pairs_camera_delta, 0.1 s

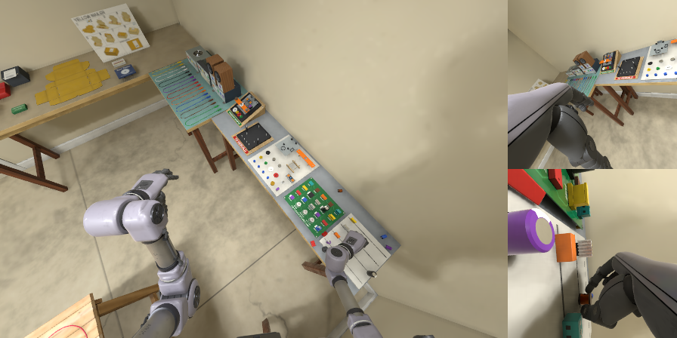R 512 358 823, 74 44 51, 40 -90 18, 9, tips 15 30 124, 22 63 125, 5 45 63, -12 43 56, -28 40 51. L -290 81 579, -7 38 92, -5 92 -38, 96, tips 15 12 123, 26 -105 124, 5 -106 125, -16 -106 122, -40 -102 103. Base. Head -6 64. Camera 930, 0 -43 -90

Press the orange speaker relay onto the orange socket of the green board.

R: grip=+3 thumb thumb_x=+0 thumb_y=-3 thumb_z=+0 index index_x=+0 index_y=+3 index_z=+0 middle middle_x=+0 middle_y=-1 middle_z=+3 ring ring_x=+0 ring_y=-1 ring_z=+3 little little_x=+0 little_y=-1 little_z=+2 | L: thumb thumb_x=+0 thumb_y=+0 thumb_z=+0 little little_x=+0 little_y=+0 little_z=+0 | base forward=+0 left=+0 turn_left=+0.0
